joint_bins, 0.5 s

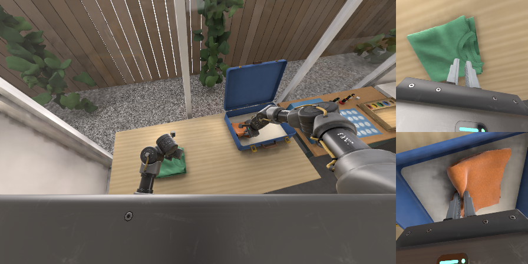R joints 66 26 -121 53 -32 0 22, 607 -339 44, 23 4 -97, 95 23 23, 9. L joints 0 -6 -6 105 -46 -102 33, 407 139 118, 14 3 -99, -31 -95 -7, 14. Torso joints 938. Base. Head 0 58. Camera 119 0 839, 53 0 -85, 0 -100 0

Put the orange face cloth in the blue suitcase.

125 129 128 127 128 129 128 12 128 128 128 128 128 128 128 32 128 128 128 128 128 128
